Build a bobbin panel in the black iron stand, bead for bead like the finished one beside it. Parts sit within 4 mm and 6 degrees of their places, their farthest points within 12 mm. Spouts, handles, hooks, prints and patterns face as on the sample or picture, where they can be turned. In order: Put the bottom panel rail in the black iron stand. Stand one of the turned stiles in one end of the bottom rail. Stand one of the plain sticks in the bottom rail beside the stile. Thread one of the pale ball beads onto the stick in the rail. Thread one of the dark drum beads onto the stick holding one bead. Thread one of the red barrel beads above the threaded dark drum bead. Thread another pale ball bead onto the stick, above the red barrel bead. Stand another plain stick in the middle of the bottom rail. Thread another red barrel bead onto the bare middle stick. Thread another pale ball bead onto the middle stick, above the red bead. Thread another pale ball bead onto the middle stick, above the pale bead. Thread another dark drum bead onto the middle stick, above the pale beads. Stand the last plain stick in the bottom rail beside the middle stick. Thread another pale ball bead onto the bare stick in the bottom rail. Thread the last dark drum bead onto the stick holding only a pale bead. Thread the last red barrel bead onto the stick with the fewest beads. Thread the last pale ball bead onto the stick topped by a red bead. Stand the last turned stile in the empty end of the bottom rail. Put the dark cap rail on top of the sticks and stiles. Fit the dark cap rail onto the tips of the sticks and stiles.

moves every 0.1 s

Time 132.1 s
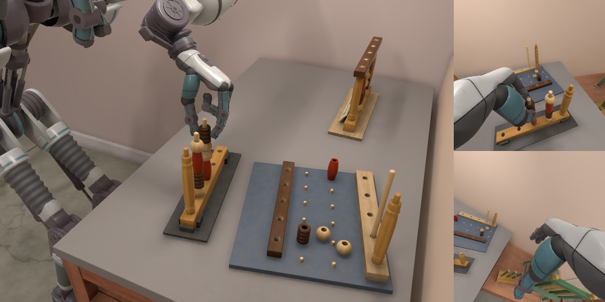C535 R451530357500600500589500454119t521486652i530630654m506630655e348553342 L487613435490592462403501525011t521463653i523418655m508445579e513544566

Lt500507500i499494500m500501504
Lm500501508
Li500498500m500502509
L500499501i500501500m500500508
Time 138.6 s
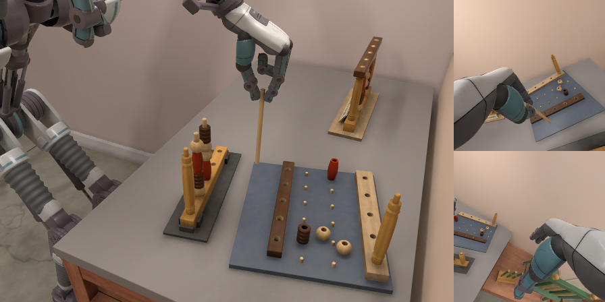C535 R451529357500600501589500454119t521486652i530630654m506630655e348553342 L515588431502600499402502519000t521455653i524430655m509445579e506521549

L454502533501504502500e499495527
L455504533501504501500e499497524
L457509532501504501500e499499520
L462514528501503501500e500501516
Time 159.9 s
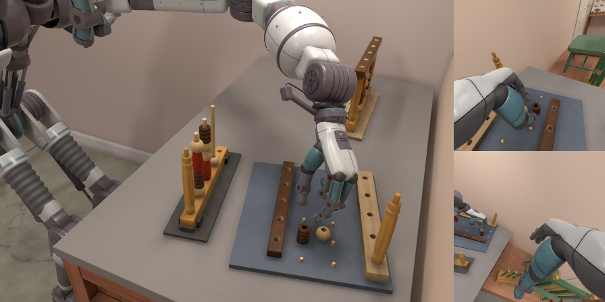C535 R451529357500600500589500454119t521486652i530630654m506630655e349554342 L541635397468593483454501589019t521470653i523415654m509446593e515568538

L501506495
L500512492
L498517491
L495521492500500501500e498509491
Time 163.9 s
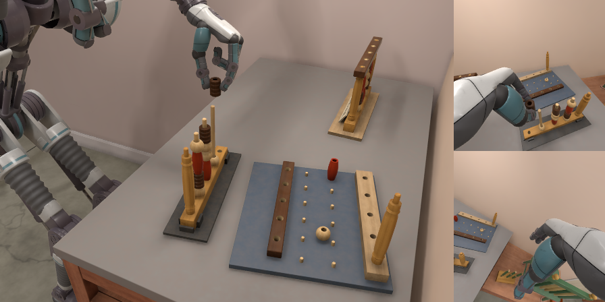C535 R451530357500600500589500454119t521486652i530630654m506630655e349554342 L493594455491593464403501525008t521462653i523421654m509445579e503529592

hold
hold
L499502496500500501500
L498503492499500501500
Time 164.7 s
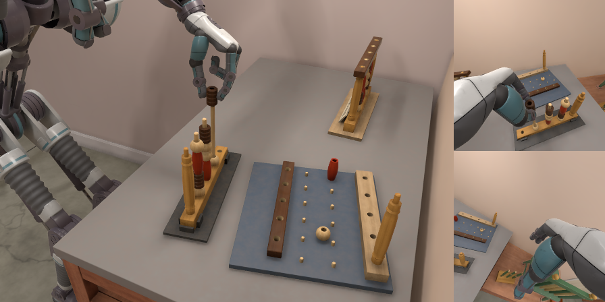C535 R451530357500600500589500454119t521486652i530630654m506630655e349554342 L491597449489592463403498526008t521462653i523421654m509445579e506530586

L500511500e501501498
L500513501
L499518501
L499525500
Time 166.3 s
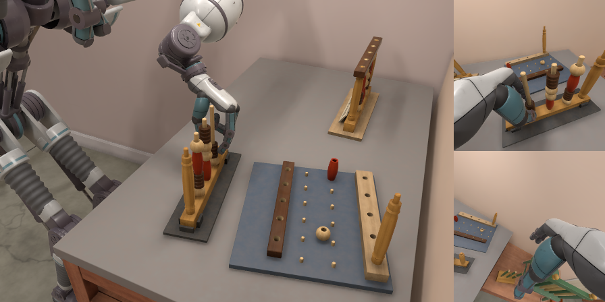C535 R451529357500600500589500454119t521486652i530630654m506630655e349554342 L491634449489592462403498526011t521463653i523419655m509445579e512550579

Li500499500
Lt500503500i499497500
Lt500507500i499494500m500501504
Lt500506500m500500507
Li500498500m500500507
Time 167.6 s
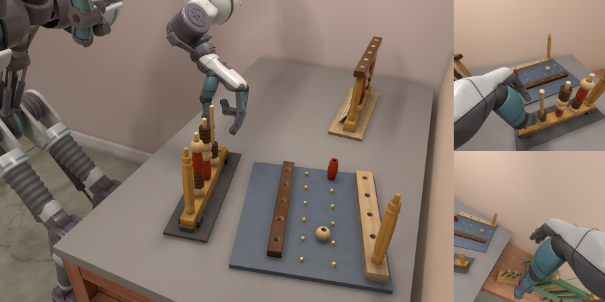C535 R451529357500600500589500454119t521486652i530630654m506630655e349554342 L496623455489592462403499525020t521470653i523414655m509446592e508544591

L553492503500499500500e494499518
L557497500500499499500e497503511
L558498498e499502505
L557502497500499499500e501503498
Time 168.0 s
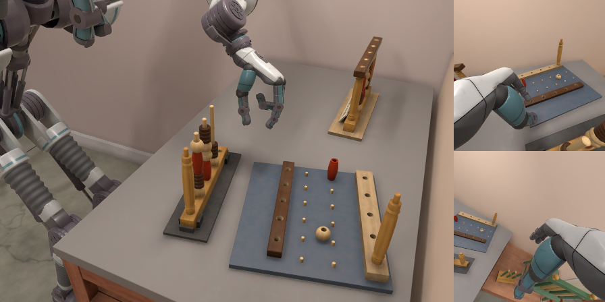C535 R451530357500600500589500454119t521486652i530630654m506630655e349553342 L521620456490592463403499525019t522469653i523414655m509446593e506544596

L557503496e502502495
L556506495500499499500e504505490
L556507494e505505488
L554511494500498499500e506505485
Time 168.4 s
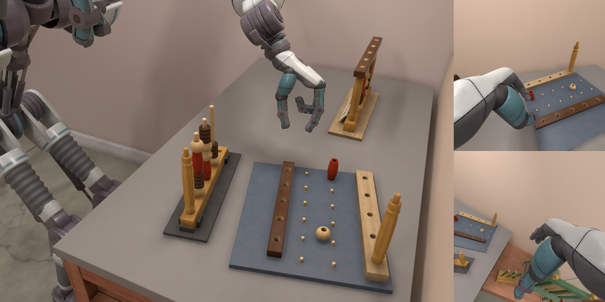C535 R451529357500600500589500454119t521486652i530630654m506630655e349554342 L544621454490592463403499524019t522469653i523414655m509446593e508545593

L550515492e507507482
L537520490e508512480
L524524489e507513483
L510520491e505511488
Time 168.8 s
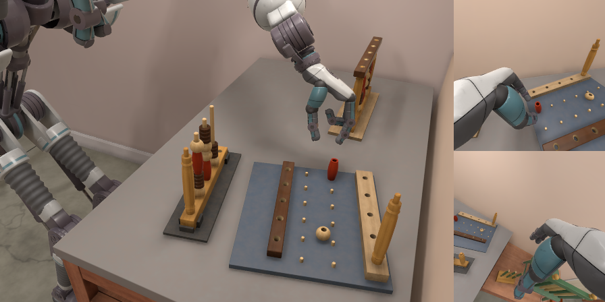C535 R451530357500600500589500454119t521486652i530630654m506630655e349554342 L561629451491592463403499523019t522469653i523414655m509446593e510549585

L503514494e503506492
L500506497
hold
hold
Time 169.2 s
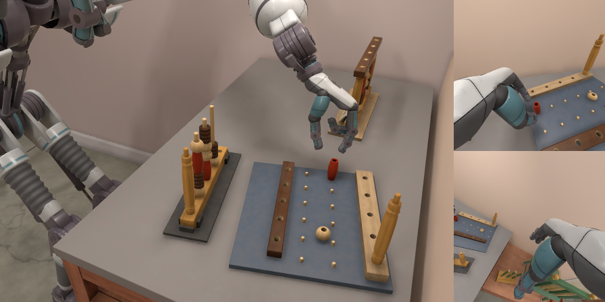C535 R451529357500600500589500454119t521486652i530630654m506630655e349554342 L562632449491592463403500523019t522469653i523414655m509446593e511550583

hold
hold
L502503499500500499500
L505507497
L506514493
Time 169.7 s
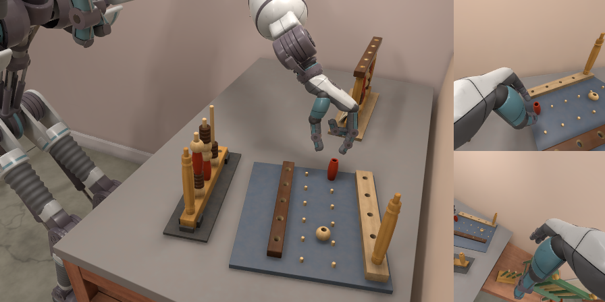C535 R451529357500600500589500454119t521486652i530630654m506630655e349554342 L562633449492593463403501523019t522469653i523414655m509446593e512551582

L506520491
L503523490
L500523490t500498500i500502500e504511486
L498517493t499495500i500505500e503508489
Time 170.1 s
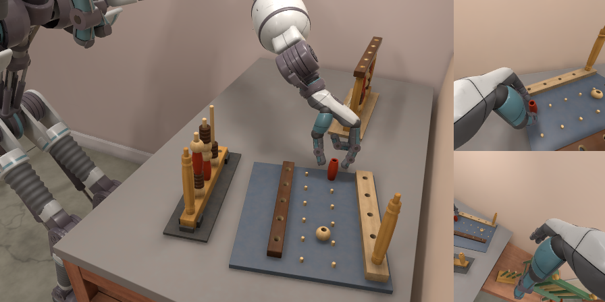C535 R451530357500600500589500454119t521486652i530630654m506630655e349554342 L564643445492593463403501523018t522469653i523414655m509446593e513556577

L498511496e502506493
Re498498500 L499505498t500495500i501505500
Lt500495500i500505500
Lt500496500i500505500
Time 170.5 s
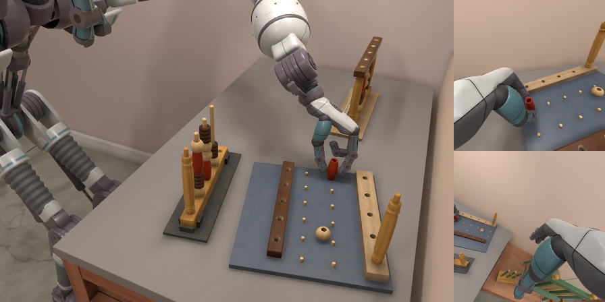C535 R451529357500600500589500454119t521486652i530630654m506630655e349553342 L564645444492592463403501523009t521463653i523420655m509446593e514557575

Lt500499500i500501500
Lt501496499i501504499m500500498
Lt501492498i501507498m500501496
L500497500t501491497i501509497
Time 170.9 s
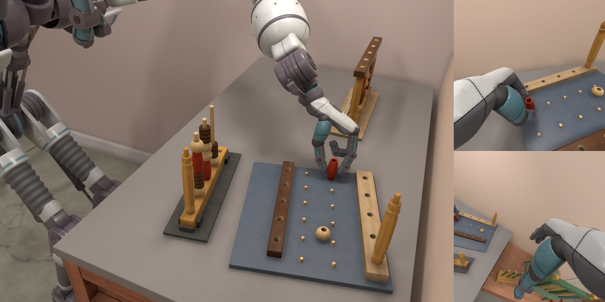C535 R451530357500600500589500454119t521486652i530630654m506630655e349554342 L564646444492593463403501523007t521462653i523421655m509446591e514557575

L500493500m500500496
L499484500t501490498i502510498m500500496
L497475501t501490498m500500496
L491465503m500500496e496482509
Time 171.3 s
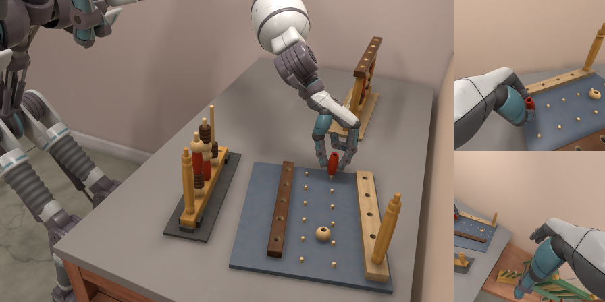C535 R451530357500600500589500454119t521486652i530630654m506630655e349554342 L563640444492592463403501523007t521461653i524422655m509446586e513555577

L481460506e494476513
L470457509i501510497m500500496
L461462513
L457464514501501501500m500500497e490480523
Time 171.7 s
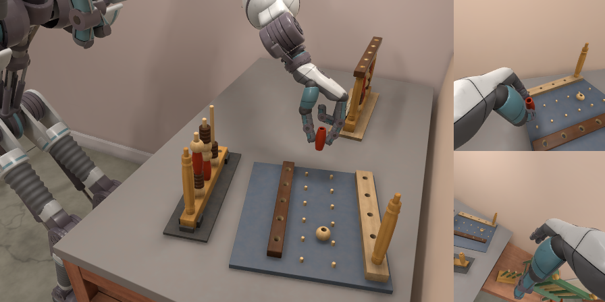C535 R451530357500600501589500454119t521486652i530630654m506630655e348553342 L552623447493592462403502522007t521461653i524422655m509446581e510546585

L455468514m500499498e490481521
L454469514e490484520
L452471514501502501500e490486519
L452471513e490485518
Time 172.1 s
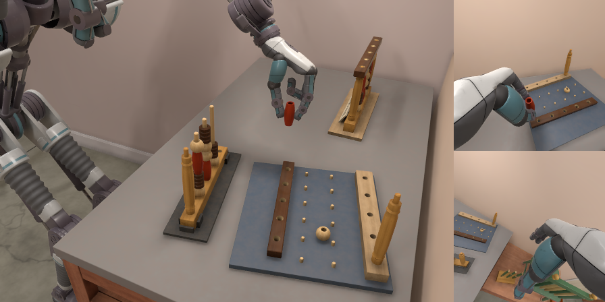C535 R451530357500600501589500454119t521486652i530630654m506630655e349553342 L536612452492593463403501523007t521461653i524422655m509445579e506539594

L451472513e490484515
L451473513e490484513
L450473512e490482511
L451475510501502501500e491483507
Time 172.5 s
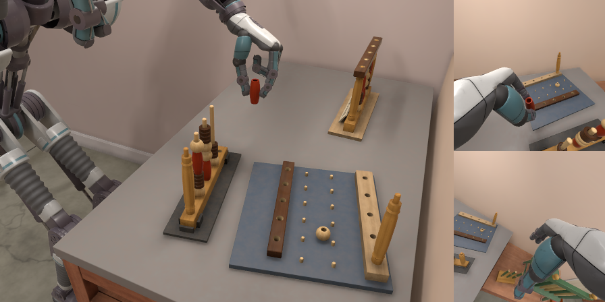C535 R451530357500600501589500454119t521486652i530630654m506630655e349554342 L513599458492592463403501524007t521461653i524422655m509445579e502533599

L452478506e497493502
L457485500e503501493
L466494492
L478500486
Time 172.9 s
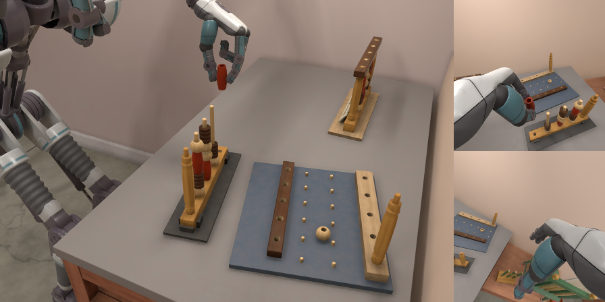C535 R451529357500600500589500454119t521486652i530630654m506630655e349554342 L495592459491593463403501525007t521461653i524422655m509445579e502531597

L488503486
L495504491
L498502496
hold
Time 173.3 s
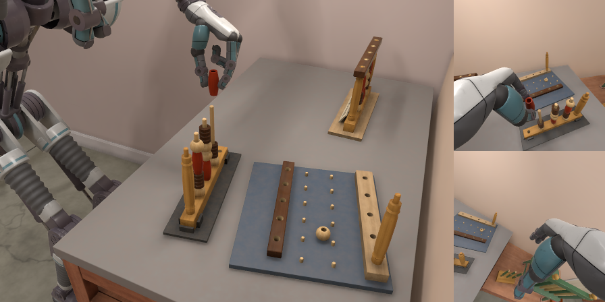C535 R451530357500600500589500454119t521486652i530630654m506630655e349554342 L492593455491593464403500526007t521461653i524422655m509445579e504530592

hold
Lt503490497m500499499
hold
hold
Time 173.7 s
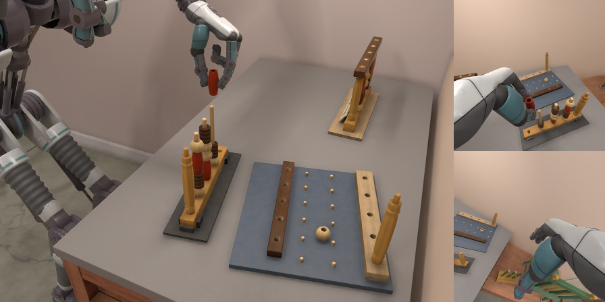C535 R451530357500600500589500454119t521486652i530630654m506630655e349554342 L492593455490593464403500526008t522461653i524422655m509444579e504530592

hold
hold
L499502497
L498503493
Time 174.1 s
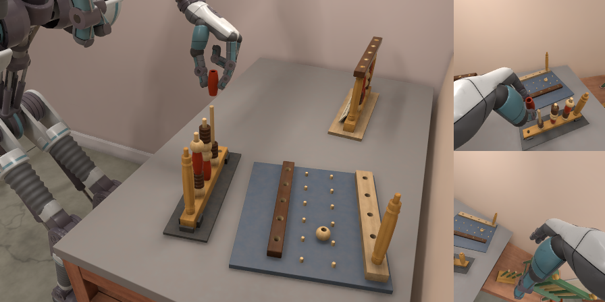C535 R451529357500600500589500454119t521486652i530630654m506630655e349554342 L492593454490593464403500526008t522461653i524422655m509444579e504530591

L497506487501500501500
L497508485e505497481
L498510489e504499485
L499510495e503502493
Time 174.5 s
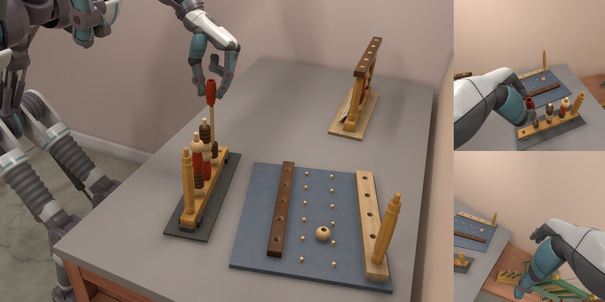C535 R451530357500600500589500454119t521486652i530630654m506630655e349553342 L491597449490593465403499526008t522461653i524422655m509444579e506529585

L500511500e502505497
L500512501
L500517501
L501524500
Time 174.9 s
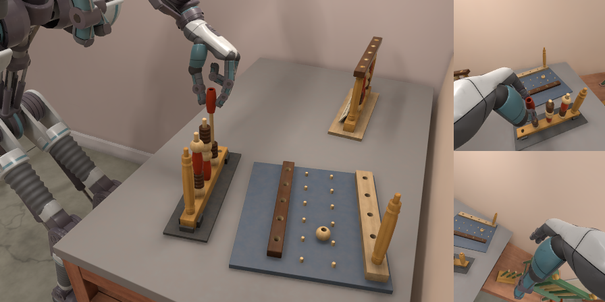C535 R451529357500600500589500454119t521486652i530630654m506630655e349554342 L491603449490593464403499526008t522461653i524422655m509444579e507532584

L501533500e506516494
L500538500t501491498e507518493
L499536501e506519492
L499531501e506519495
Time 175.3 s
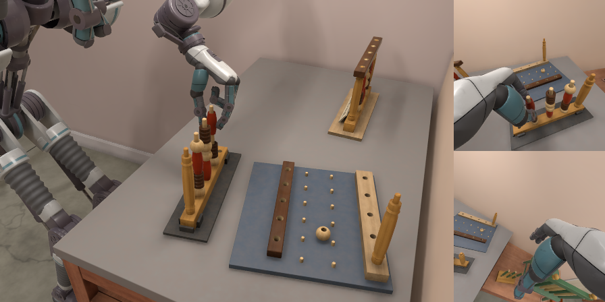C535 R451530357500600500589500454119t521486652i530630654m506630655e349554342 L491616449490593465403499526008t522462653i524423655m509444579e510539581

L500521500e504513496
L500513500t501492498i501507498
L500507500t500497499i500502499
Lt500501500i500499500
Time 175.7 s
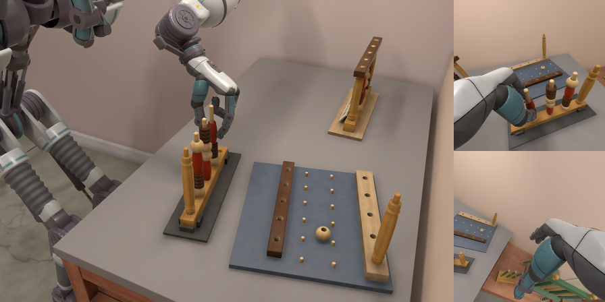C535 R451530357500600500589500454119t521486652i530630654m506630655e348553342 L491622449490593464403499526008t522462653i524422655m509444579e511544580

L500501500
Lt500501500
Lt500501500i500499500
Lt501503500i500497500
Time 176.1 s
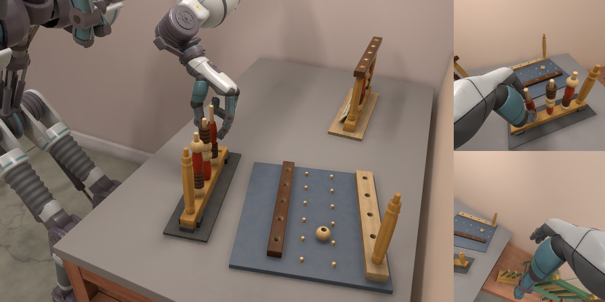C535 R451530357500600500589500454119t521486652i530630654m506630655e348553342 L491623449490593464403499526011t521464653i524420655m509444579e511544580

Lt500506500i499493500m500501504
Lt500505500i499495500m500502508
Lm500502509
Lm500500508
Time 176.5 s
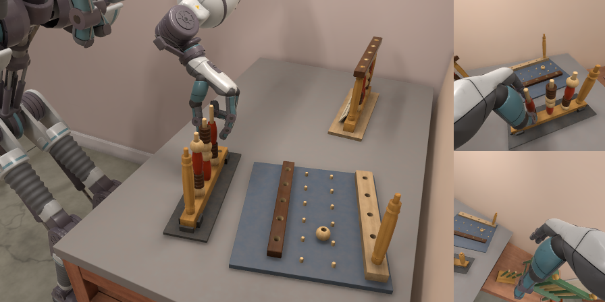C535 R451530357500600500589500454119t521486652i530630654m506630655e348553342 L491623449490593464403499526018t521469653i523415655m509446586e511544580

L501496502m500500503
L502492505m500500503
L503484509m500500503
L505477511e492486518
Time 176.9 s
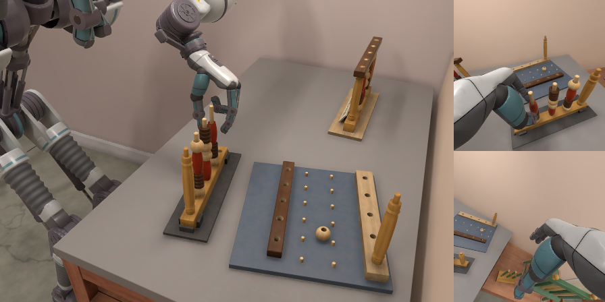C535 R451530357500600500589500454119t521486652i530630654m506630655e348553342 L491620451490593464403499526018t521469653i523415655m509446591e510543583

L513474512
L522477509
L533486500
L541497490t500501500i499498500e500502501
